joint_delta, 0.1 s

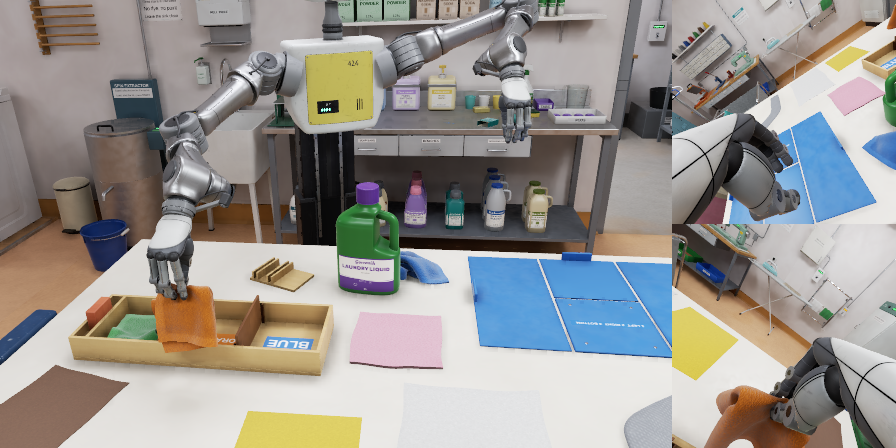R joints 53 54 -49 61 40 -52 51, 831 -542 210, 13 -6 -99, 90 -42 14, 0, tips 16 37 135, 27 52 135, 6 54 136, -11 52 131. L joints 114 99 -123 137 63 -41 57, 545 342 362, 0 0 -100, -97 26 0, 31, tips 15 -27 134, 25 -74 135, 7 -74 135, -11 -74 131. Torso joints 892. Base. Camera 1820 -486 746, -89 24 -40, 27 96 -4

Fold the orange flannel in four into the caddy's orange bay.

R518456487397512558458500t502523491i495487494m500493495r500500500 L500499500499500501500499t500500500m500500500r500500500 B500500500
